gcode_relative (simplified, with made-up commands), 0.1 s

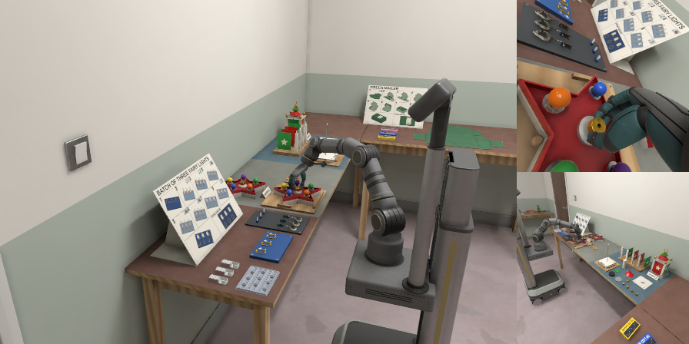R 478 -253 839, -1 -1 -100, 73 68 -1, 19, tips 12 23 104, 20 55 105, 5 54 105. Base. Camera 17 1524 1640, 32 -87 -37, -94 -34 -1

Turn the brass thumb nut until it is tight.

G91 G1 X0.0 Y0.0 Z0.0 A-0.1 B-0.1 C-12.1 S3.6
M100 (thumb) 0.5 1.6 -0.8
